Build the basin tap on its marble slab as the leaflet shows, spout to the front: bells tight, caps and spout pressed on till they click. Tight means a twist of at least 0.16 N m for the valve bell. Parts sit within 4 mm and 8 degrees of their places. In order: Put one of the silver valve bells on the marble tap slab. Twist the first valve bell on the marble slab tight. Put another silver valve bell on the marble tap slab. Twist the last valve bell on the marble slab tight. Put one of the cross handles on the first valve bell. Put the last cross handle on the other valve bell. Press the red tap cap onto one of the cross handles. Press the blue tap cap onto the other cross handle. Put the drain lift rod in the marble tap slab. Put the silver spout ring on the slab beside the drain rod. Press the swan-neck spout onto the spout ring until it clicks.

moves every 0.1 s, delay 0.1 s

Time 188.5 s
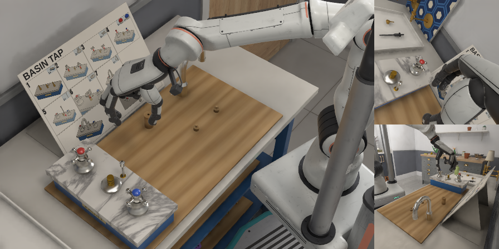C547 R470777522500600499401500511062t521525676i533607678m509611678r486557594l470555585e604694513

R524494547501509499500t500508500i500489500m500488500
R524494548501509499500t500508500i500495500m500489500
R523494547501509499500t500507500i500496500m500495500
R523496547501509499500t500502500m500497500
R524496548501509499500t500498500i501500500m500499500
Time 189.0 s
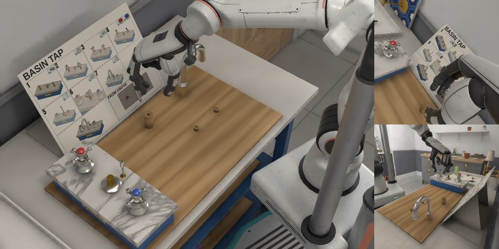C547 R482774548500600499404500528039t521536676i533596678m509597678r486557594l470555585e612695510

R524496547501509499500t500503499i500497499m500496499r500500499l500501499
R524496547501509499500t500501500i500499500m500499500r500499500l500501500
R523498548501509499500t500504500i499498500m500498500r500500499l500500499
R523498548501509499500t501511498i499495499m500495499r500501496l501500497
R523499548501509499500t500501500i500501500m501500500r500501500l501500500
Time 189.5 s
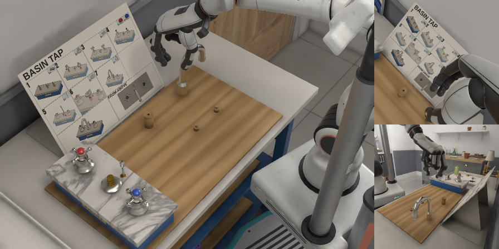C547 R494772573500600498410500543032t522540676i533593678m509593677r486557592l470556583e611695507

R524499548501509499500m500503501r500500502
R524499548502509499500m500504501l500500502
R523500547502509500500
R523501546501509500500
R522503545501508499500
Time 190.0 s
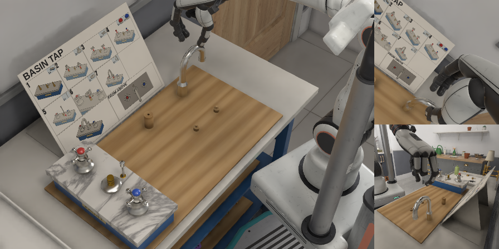C547 R506772598499600499418500557036t521538676i533595678m509596678r486557594l470556585e606695509

R518510535501507499500
R512518524501505499500
R506520511
R502518504
R501510500
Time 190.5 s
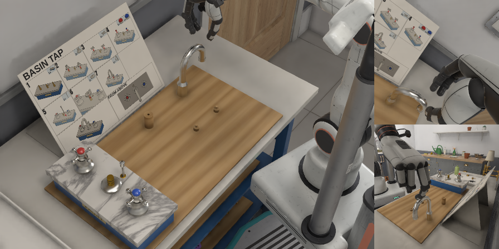C547 R512780609500600499422501563036t521538676i533595678m509596678r486557594l470556585e602694513

R501504500
hold
hold
R498506499501500500500
R497513498
R498520498
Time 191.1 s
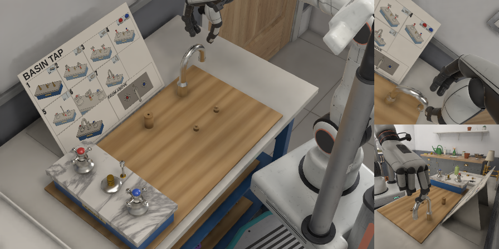C547 R511783609500600500422500563036t521538676i533595678m509596678r486557594l470556585e602694514

R501522499
R505517497
R509510495
R511503493
R513501492
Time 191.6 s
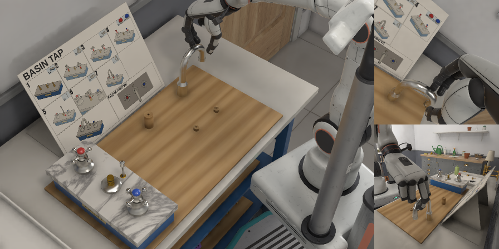C547 R513792608500600500422500563036t521538676i534596678m509596678r486557594l470556585e602694513

R515500489
R516499486500499500500
R517499481
R517499475
R514500470
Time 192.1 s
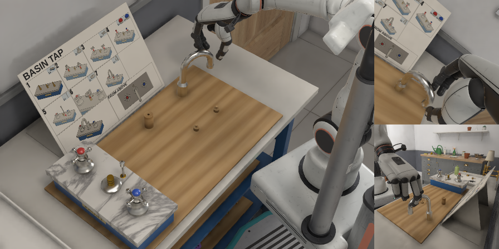C547 R521792600499600501422499563037t521538676i534597678m509596678r486557594l470556585e610695503

R509500466500499499500
R501500465i500498500
R495499465
R488500467
R482500470499499500500
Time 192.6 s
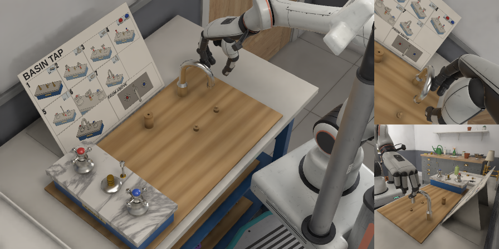C547 R522792582500600502422499562037t521538676i534596678m509596678r486557594l470556585e622699494

R477500475499498500500
R474500479
R471500486
R471500491i500501500
R474500495
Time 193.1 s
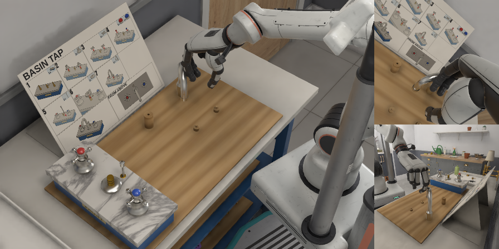C547 R509792571500600501421500561036t521537676i533594678m509596678r486557594l470556585e620697502

R478500499499499501500
R481500501
R483499502m502507502
R493490501m501505501
R500481499m501509502
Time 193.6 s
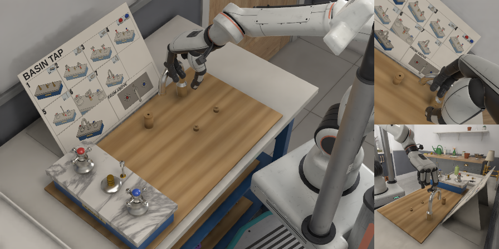C547 R499792570500600500421500561035t521537676i533596678m509593677r486557594l470556585e614695507

R501473504500499500500m500503501
R496472512m500499500
R488480523
R484489531
R485497530
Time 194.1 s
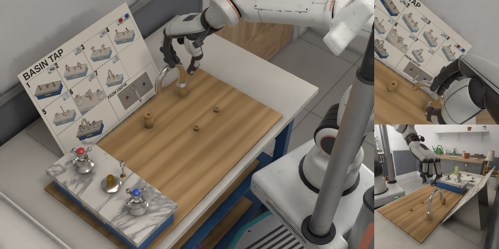C547 R495780577500600500420500560037t521537676i533596678m509597678r486557594l470556585e609695509

R489500523
R495501512
R499500504
hold
hold
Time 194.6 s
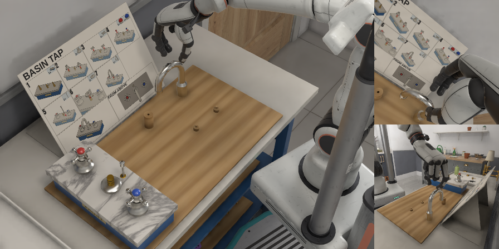C547 R491780585500600500420500560037t521537676i533596678m509597678r486557594l470556585e604694512

hold
R499506502500504500500
R497512504500507500500
R497518502
R500519501
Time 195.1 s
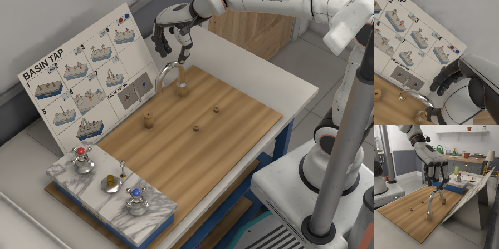C547 R490783586500600500424500565037t521537676i533596678m509597678r486557594l470556585e602694514

R501517500
R501512500
R501506500
hold
hold
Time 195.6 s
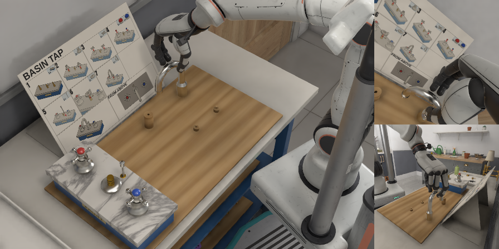C547 R490790586500600500424500565037t521537676i533596678m509597678r486557594l470556585e600694515

Rt500501501i500497500m500496500
Rt500504501i500495500m500494500
Rt500504500i500495500m500494500
Rt500506500i500495500m500494500
Rt500505500i500495500m500494500
Rt500505500i500495500m500494500
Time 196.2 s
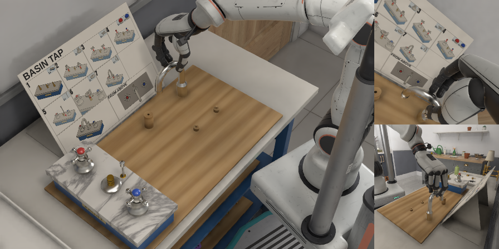C547 R490790586500600500424500565024t521543677i533589678m509588678r486557594l470556585e600694514

Rt500505500i500495500m500494500
Rt500501500i500494500m500494500
Rt500507498i500497499m499497498r500500499
Rt501519494i499493497m499493496r500500496l500500497
Rt503530489i498489495m499489493l501500496
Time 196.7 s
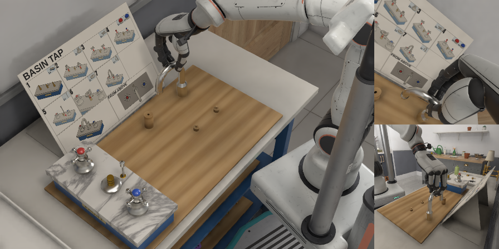C547 R490790586500600500424500565017t521545677i534584678m509583678r486557593l470556584e600694514

Rt503531489i497487495m499487494r500500496l501501496
Ri497486495m499486493r500500496l501501496
Rm499486494r500500496
Rr500501496l501501497
Rr500501496l500501497
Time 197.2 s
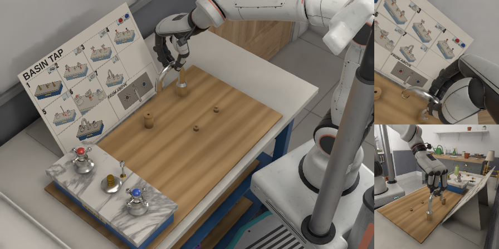C547 R490790586500600500424500565014t521548676i533584678m509583678r486557587l470557578e600694514

hold
Rr499501496l500501497
R501495500
R501491500r499501497l500501497
R501488500
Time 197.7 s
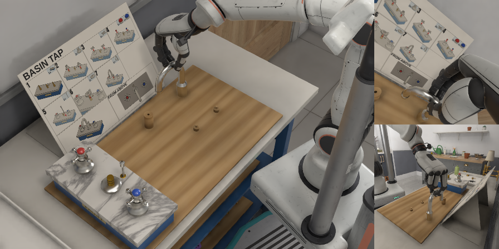C547 R490790586500600500424500565014t521548676i533584678m509583678r486559581l469559574e601694514

R501487500r500502499
R501483499
R500479498
R498475492
R494474484
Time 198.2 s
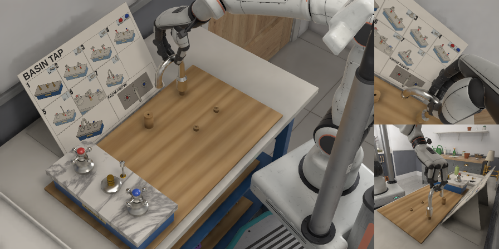C547 R489781585500600500424500565014t521548676i533584678m509583678r486560580l469559572e603694513

R490476473
R486479465
R484481458
R482481456
R482481454
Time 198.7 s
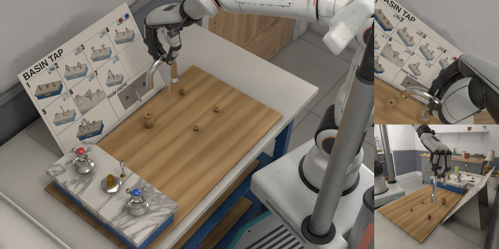C547 R482770568500600501424499565014t521548676i533584678m509583678r486560580l469559572e606695512

R481481453
R482482454499499500500
R481482454
R481483454499499500500
R481484454
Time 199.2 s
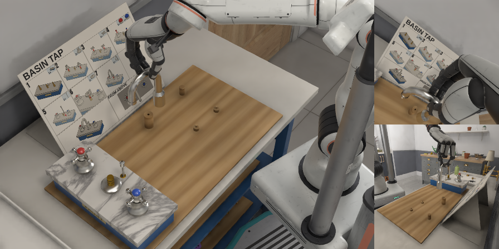C547 R472761542500600501424499565014t521548676i533584678m509583678r486560580l469559572e603694513

R481484453499499500500
R482484453
R482485454499499500500
R482486454
R481487453499499500500
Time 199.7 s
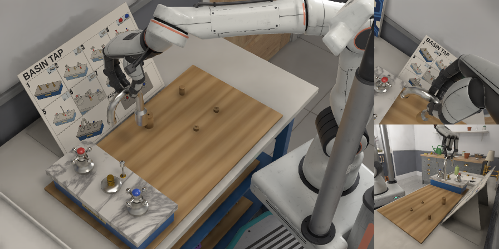C547 R461753517500600501424499564014t521548676i533584678m509583678r486560580l469559572e591695511

R481487453
R481489454
R481492454499499500500
R483500458
R486507465
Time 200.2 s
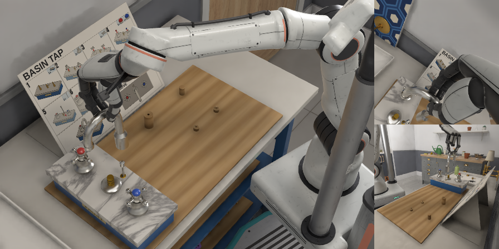C547 R451748491500600501423499564014t521548676i533584678m509583678r486560580l469559572e576699504

R490514474499499501500
R493517482
R497517490
R499514495
R500506498
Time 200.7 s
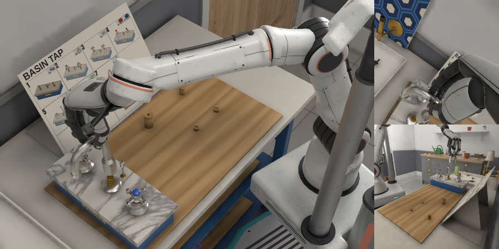C547 R446757480500600501423500563014t521548676i533584678m509583678r486560580l469559572e571701501

R501500500
hold
hold
hold
hold
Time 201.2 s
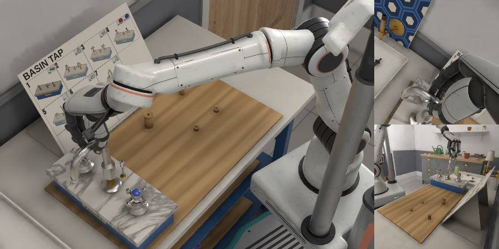C547 R446758480499600500422500563014t521548676i533584678m509583678r486560580l469559572e571701501

R501498501
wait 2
R501499501
R500501501
R500503501
R501502501
R501501501
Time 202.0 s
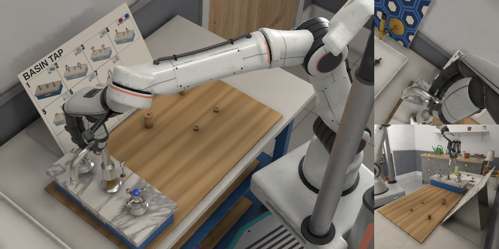C547 R445760480500600500423500563014t521548676i533584678m509583678r486560580l469559572e571701501

R501501500
R501503500
R502504500
R502504501
R502504501
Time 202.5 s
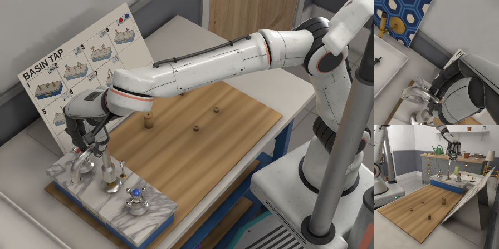C547 R446762480500600500422499563014t521548676i533584678m509583678r486560580l469559572e571701501

R501503501
hold
hold
hold
R502501500
R503505500
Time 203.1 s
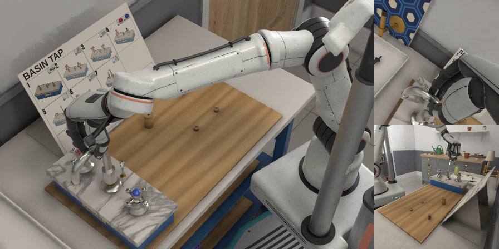C547 R446764480499600500422500563014t521548676i533584678m509583678r486560580l469559572e572701501

R503507501
R503506501
hold
hold
R501498501
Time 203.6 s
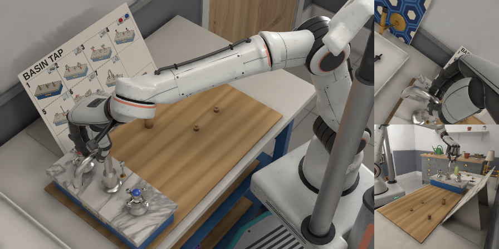C547 R446767480499600500422499563014t521548676i533584678m509583678r486560580l469559572e572701501

hold
R501499501
R501502500
R501505500
R502507501
R502509501
R502511501
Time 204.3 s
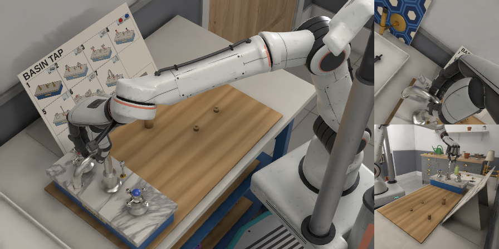C547 R446767480498600500422499563014t521548676i533584678m509583678r486560580l469559572e572700501

R502512501
hold
R502510502
R502504501
R502498501
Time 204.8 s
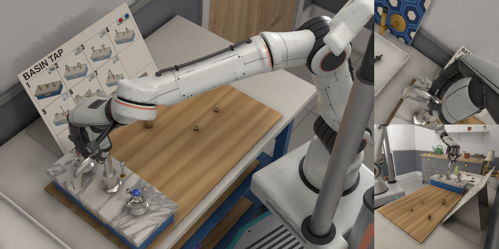C547 R446767480498600500422499563014t521548676i533584678m509583678r486560580l469559572e572701501

R501497501
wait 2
Rt502522492i498489496m499489495r500501499
Rt501508498i500496499m500496499
Rt500499500i500501500m500501500r500499500
Rt500499500r500499500
R501498500t500499500i500502500m500502500
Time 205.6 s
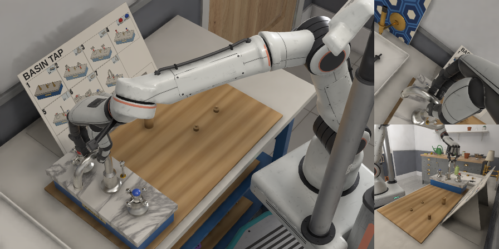C547 R446767480499600500423499563018t521545677i533586678m509585678r486560580l469559572e572701501

Rt500499500i500502500m500502500
Rt500495500i500506500m500507500r500500502l500499502
Rt501490500i500511500m500512500r500499505
R501498500t501490500i500510500m500511500l500499506
R501496500t500494500r500498509l502496506
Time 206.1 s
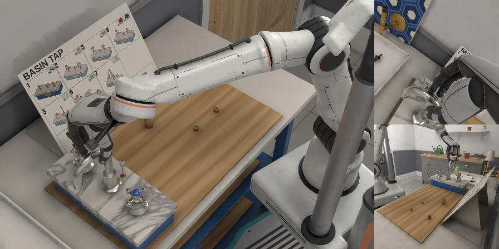C547 R446766480499600500423499563039t521536677i533597678m509596678r486559584l469558575e572701501

R501491501t500498500l501498507
R501485501r500499506l501499506
R503477501500498500500
R507472501500496500500r500500503
R519472503500490500500l500500501
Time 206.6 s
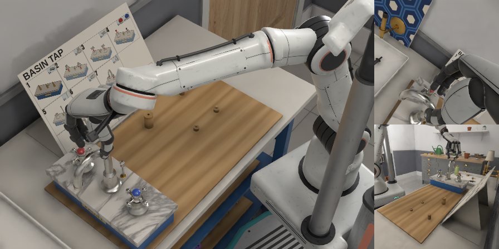C547 R448757480499600500421499561043t521534677i533598678m509598678r486557593l470555584e574700502

R530474504500484500500
R538481505500481500500
R539488505500482500500
R533493505499485500500
R525496504499489499500
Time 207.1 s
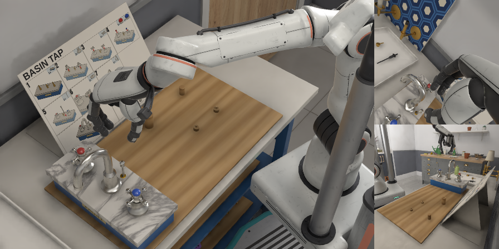C547 R465749482499600501406498533043t521534677i533598678m509599678r486557594l469555584e596695511

R514498503
R505499501500499499500
hold
hold
hold
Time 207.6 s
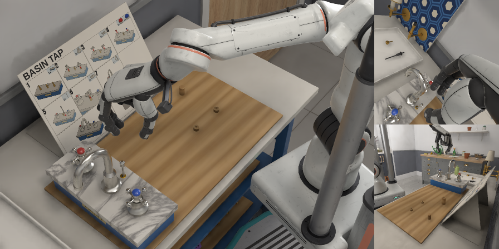C547 R469748483500600500404499529043t521534677i533598678m509599678r486557594l469555584e599695512

hold
hold
hold
hold
hold
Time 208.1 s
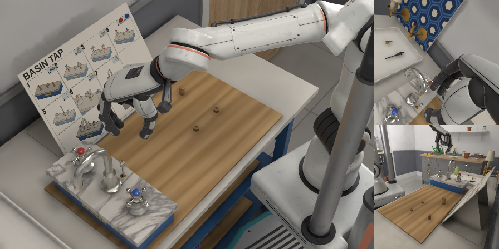C547 R469748483500600500404500529043t521534677i533598678m509599678r486557594l469555584e599695512

hold
hold
hold
hold
hold
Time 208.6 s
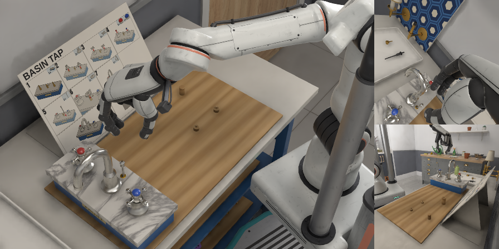C547 R469748483500600500404500529043t521534677i533598678m509599678r486557594l469555584e599695512

done
